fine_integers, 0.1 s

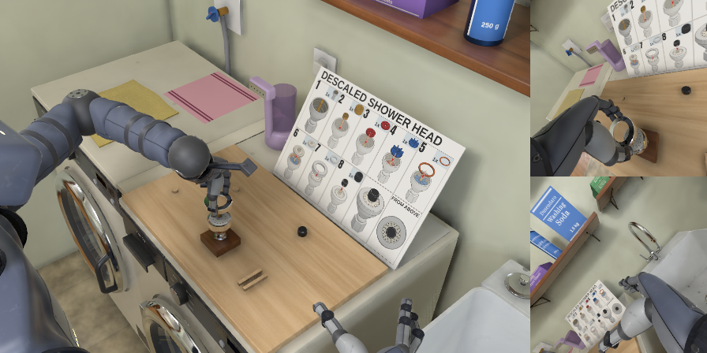R 457 -273 315, 50 86 -10, 86 -51 -7, 96, tips 15 -12 123, 21 106 124, 4 106 125, -13 107 122, -28 104 102. L 501 194 140, 0 0 -100, -70 -71 0, 53, tips 15 -12 124, 24 -80 125, 6 -81 125, -10 -42 56, -22 -42 51. Camera 89 -569 930, 44 63 -64, 82 -57 0
45726,-27299,31541,-16919,-8968,-14787,9600,1495,-1202,12307,2111,10563,12425,395,10632,12533,-1254,10667,12163,-2815,10435,10223,50096,19413,14008,-29036,11949,-51,5344,1539,-1186,12423,2353,-8008,12520,625,-8052,12486,-1033,-4188,5628,-2189,-4193,5103

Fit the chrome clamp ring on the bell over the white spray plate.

45740,-27269,31552,-16920,-8979,-14776,9600,1492,-1200,12307,2112,10562,12425,393,10631,12533,-1256,10666,12164,-2816,10434,10224,49550,18437,12896,-29609,10697,-18,3887,1614,-2629,12256,2287,-7192,12458,625,-7325,12343,-1020,-4342,5558,-2120,-4114,5142
